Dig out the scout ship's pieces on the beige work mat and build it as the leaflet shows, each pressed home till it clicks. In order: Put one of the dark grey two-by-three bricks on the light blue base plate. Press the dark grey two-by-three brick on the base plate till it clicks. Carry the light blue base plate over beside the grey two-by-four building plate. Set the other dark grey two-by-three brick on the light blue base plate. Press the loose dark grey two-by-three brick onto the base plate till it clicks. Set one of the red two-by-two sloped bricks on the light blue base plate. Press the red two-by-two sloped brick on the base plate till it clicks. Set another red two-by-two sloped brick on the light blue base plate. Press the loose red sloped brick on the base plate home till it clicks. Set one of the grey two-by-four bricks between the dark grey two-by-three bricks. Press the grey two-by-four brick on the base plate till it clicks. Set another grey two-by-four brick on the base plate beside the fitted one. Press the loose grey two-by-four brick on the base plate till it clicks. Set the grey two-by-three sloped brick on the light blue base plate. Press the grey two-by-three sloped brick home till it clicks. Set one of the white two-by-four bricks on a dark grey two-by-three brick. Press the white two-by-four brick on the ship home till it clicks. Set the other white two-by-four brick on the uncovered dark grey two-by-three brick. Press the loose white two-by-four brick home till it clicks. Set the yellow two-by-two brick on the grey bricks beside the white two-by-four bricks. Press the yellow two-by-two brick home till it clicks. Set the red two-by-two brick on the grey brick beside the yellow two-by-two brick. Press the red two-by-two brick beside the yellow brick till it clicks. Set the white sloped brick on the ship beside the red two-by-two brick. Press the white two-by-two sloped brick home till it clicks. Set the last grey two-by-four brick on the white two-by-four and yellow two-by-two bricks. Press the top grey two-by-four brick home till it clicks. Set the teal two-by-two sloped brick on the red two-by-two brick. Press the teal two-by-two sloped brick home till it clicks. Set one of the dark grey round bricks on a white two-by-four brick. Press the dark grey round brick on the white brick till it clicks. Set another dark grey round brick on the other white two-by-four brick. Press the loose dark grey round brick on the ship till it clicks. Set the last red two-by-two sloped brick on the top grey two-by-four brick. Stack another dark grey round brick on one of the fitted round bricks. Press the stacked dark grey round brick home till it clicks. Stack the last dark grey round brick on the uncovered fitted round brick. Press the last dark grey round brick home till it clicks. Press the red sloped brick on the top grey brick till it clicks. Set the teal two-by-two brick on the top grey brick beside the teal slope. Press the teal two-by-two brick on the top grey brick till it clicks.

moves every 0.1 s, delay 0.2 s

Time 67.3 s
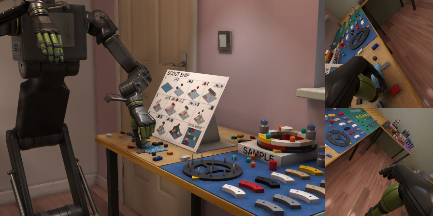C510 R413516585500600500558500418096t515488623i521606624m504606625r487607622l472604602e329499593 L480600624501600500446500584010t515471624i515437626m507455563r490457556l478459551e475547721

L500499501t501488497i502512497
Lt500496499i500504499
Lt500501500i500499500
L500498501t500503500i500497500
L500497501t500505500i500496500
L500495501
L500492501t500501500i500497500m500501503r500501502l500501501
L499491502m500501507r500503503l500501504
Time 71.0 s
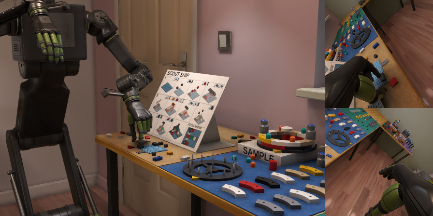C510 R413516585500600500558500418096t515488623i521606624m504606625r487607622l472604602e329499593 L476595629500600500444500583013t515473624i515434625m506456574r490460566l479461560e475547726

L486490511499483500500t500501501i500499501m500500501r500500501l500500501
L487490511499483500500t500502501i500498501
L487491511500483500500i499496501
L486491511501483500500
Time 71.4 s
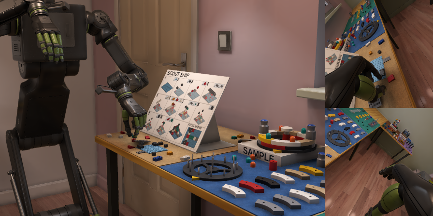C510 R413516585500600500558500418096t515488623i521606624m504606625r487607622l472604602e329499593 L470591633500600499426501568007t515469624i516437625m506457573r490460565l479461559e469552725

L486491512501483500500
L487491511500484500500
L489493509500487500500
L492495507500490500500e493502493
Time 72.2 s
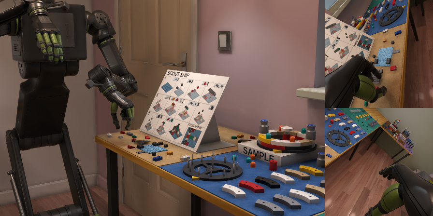C510 R413516585500600500558500418096t515488623i521606624m504606625r487607622l472604602e329499593 L461586640500600499407500536012t515472625i515434625m506456574r490460566l478461560e459556721

B500500501
B502496508
B506490522
B511484537
B516478550
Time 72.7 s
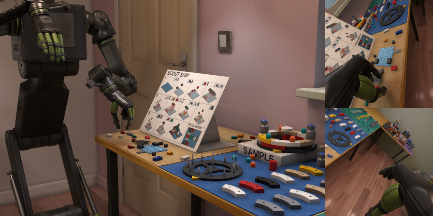C510 R416516586500600499560499420096t515488623i521606624m504606625r487607622l472604602e332499589 L463586641500600499406500533012t515472625i515434625m506456574r490460566l478461560e458556721

B519473560
B521470568
B522470571
B522470570
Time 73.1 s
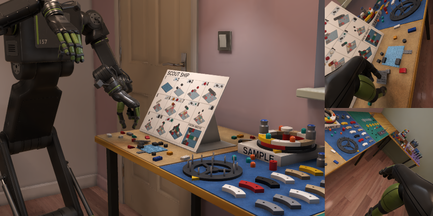C510 R433516580500600500573500432096t515488623i521606624m504606625r487607622l472604602e349499571 L469586644500600500401500516012t515472625i515434625m506456574r490460566l478461560e451556723

B520472565
R500498503 B517475558
B514480547
B510486533
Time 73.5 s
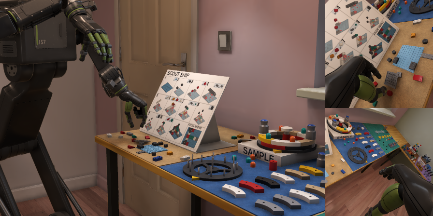C510 R453516580500600500585500448096t515488623i521606624m504606625r487607622l472604602e373499554 L476586649500600500400500496012t515472625i515434625m506456574r490460566l478461560e442556723

B505493517
hold
hold
hold
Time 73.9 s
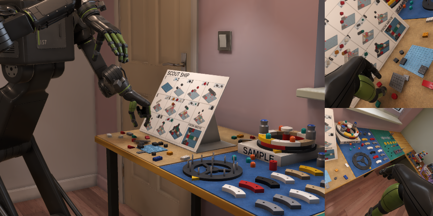C510 R460516581500600500588500453096t515488623i521606624m504606625r487607622l472604602e382498550 L478586651500600500401500490012t515472625i515434625m506456574r490460566l478461560e440556723

hold
hold
hold
hold
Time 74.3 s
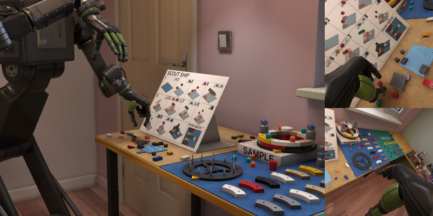C510 R459516581500600500588500453096t515488623i521606624m504606625r487607622l472604602e381498550 L478586651500600500400500490012t515472625i515434625m506456574r490460566l478461560e440556723

hold
hold
hold
L501502504499497500500
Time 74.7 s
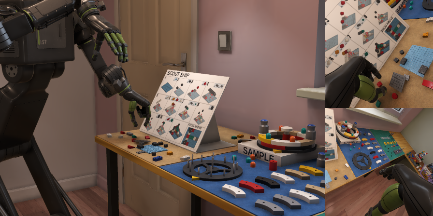C510 R459516581500600500588500453096t515488623i521606624m504606625r487607622l472604602e381499550 L478586651500600500400500490012t515472625i515434625m506456574r490460566l478461560e440556723

L504506508498493500500
L506510513497489499500
L507513517497486499500
L507514518496484499500
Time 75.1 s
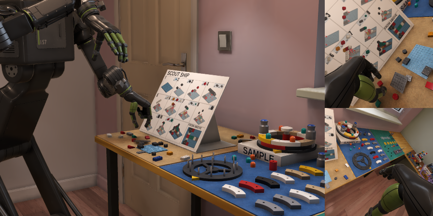C510 R459516581500600500588500453096t515488623i521606624m504606625r487607622l472604602e381499550 L480589654501600497402500481012t515472625i515434625m506456574r490460566l478461560e438557724

L508513517496484499500
L506511514497487499500
L504508510498491499500
L502504505
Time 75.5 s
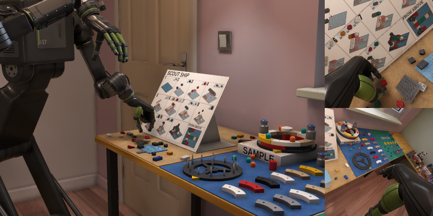C510 R459516581500600500588500453096t515488623i521606624m504606625r487607622l472604602e381499550 L483595661503600493409500459012t515472625i515434625m506456574r490460566l478461560e433559726

L500500502
hold
hold
L500506500
L500512500
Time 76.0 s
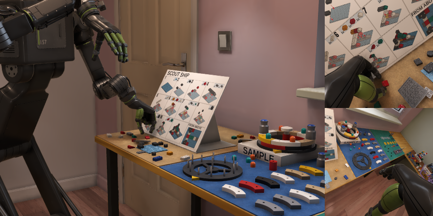C510 R459516581500600500588500453096t515488623i521606624m504606625r487607622l472604602e381499550 L484596662504600492410500456012t515472625i515434625m506456574r490460566l478461560e433559727

L500512501
L500508501
hold
hold
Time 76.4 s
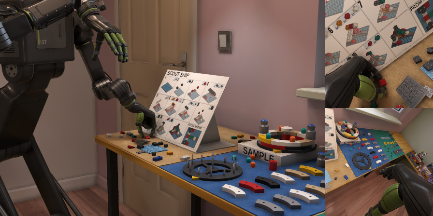C510 R459516581500600500588500453096t515488623i521606624m504606625r487607622l472604602e381499550 L484601662504600492410500456012t515472625i515434625m506456574r490460566l478461560e432559727

Lt500494500i500505500
hold
Lt500494500i500505500
Lt500494500i501505500
Lt500494499i501505500
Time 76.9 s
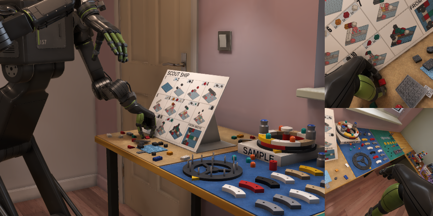C510 R459516581500600500588500453096t515488623i521606624m504606625r487607622l472604602e381499550 L484601662504600492410500456006t515469625i515438625m506456574r490460566l478461560e432559727

Lt500496499i500502499
Lt501491497i501507497m500500499r500500499l500500499
Lt502486495i502512495m500500497r500500497l501500497
Lt502484494i503514495
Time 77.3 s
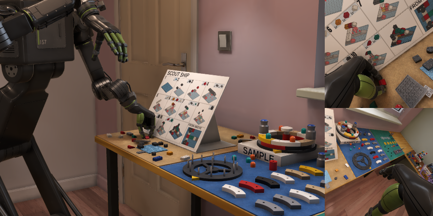C510 R459516581500600500588500453096t515488623i521606624m504606625r487607622l472604602e381499550 L484601662504600492410500456005t515468625i516440626m506456574r490460566l478461560e432559727

Li502513496m500500497r500500497
Lm500500497r500500497l501500497
Lt501486496m500500497
Lm500500497r500500497
